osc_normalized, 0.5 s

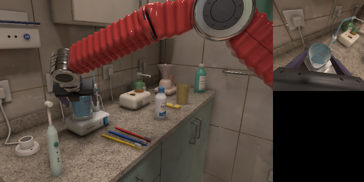R 516 620 116, 74 0 -67, 0 -100 1, 100. Camera -219 492 374, 95 -13 -28, -14 -99 0

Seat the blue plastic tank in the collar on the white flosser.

[-0.333, -0.002, 0.394, 0.000, 0.000, 0.000, -0.56]
